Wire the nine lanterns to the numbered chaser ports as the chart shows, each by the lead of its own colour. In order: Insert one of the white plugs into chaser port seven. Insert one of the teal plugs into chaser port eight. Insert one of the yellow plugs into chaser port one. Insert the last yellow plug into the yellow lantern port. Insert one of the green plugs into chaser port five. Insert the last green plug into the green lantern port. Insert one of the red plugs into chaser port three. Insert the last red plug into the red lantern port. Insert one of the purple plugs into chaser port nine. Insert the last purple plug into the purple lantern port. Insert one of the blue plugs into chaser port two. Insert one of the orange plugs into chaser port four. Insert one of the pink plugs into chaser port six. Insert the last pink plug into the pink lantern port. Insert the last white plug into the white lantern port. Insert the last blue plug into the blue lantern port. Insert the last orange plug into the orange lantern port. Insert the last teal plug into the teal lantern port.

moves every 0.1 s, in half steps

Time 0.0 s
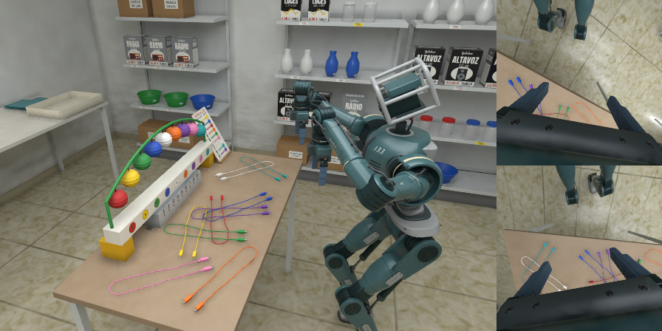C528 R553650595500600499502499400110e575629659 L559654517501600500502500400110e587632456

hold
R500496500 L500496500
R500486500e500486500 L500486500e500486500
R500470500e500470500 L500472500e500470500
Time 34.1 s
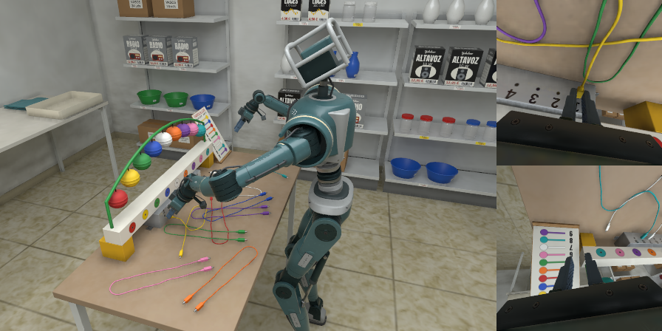C528 R480677688443582496507500400022e579666690 L417717545445582517470500405011e481639477

L481500506
L477500507
L479500507
hold
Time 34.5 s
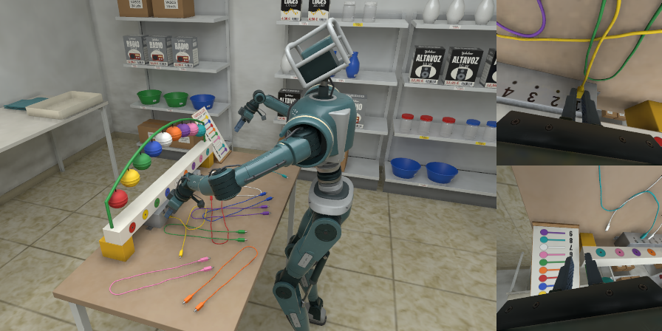C528 R480677688443582496507500400022e579666690 L415717545446583517470499405011e480639479

L494500502
L502500499
L504500499
hold
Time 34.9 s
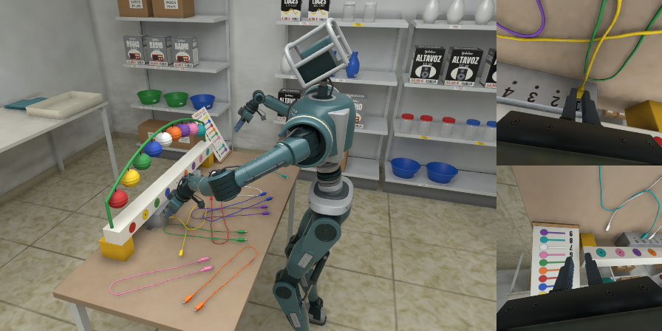C528 R480677688443582496507500400022e579666690 L415717545445582517470499405011e480639478

hold
L504500499502500499514
L504500499502500499511
L502498499500500500500
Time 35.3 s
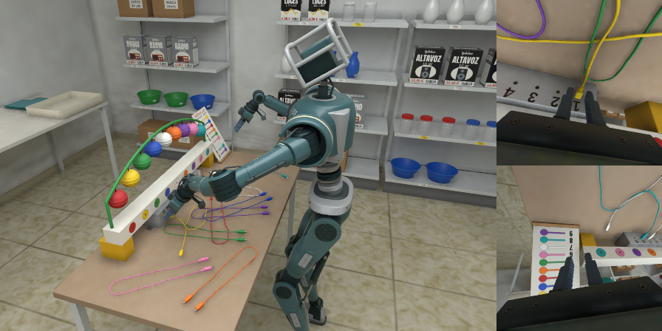C528 R480677688443582496507500400022e579666690 L416717545445582518470500405022e481639478

hold
L500498500
L510488497
L520474491e507478481
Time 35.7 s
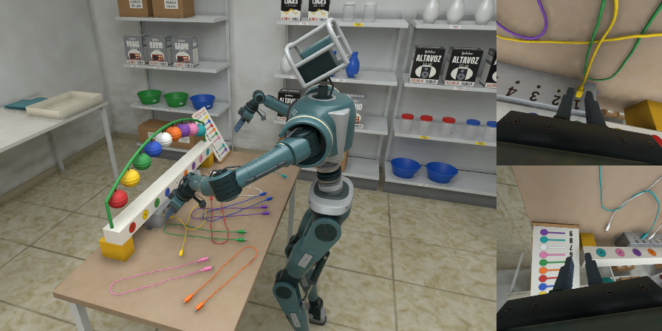C528 R480677688443582496507500400022e579666690 L417715545445582518470500405022e481639477

L534458481500492500500e515474468
L545448471500482500500
L545454458500462500500
L538468450500442500500
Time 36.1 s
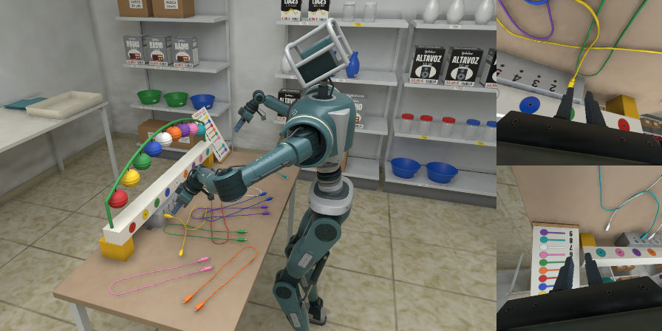C528 R480677688443582496507500400022e579666690 L425705538443582507489500401022e485634470

L526486445500430500500
L519498441499424498500e492508513
L514506441499420498500e485510524
L513508443500418500500e483512526
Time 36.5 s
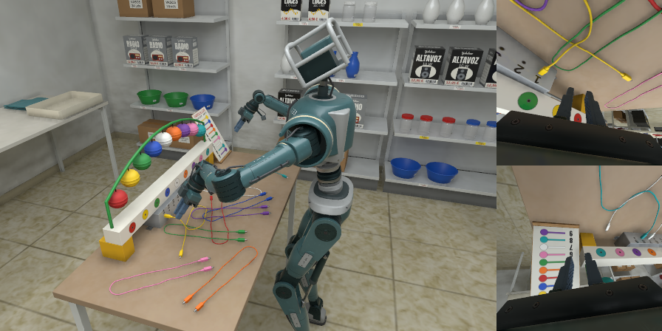C528 R480677688443582496507500400022e579666690 L429705525448582475543500410022e484636472

L514512447500420500500e485516526
L514512447500422500500e487516525
L514512447500422500500e490514522
L514512445500422500500e492512520
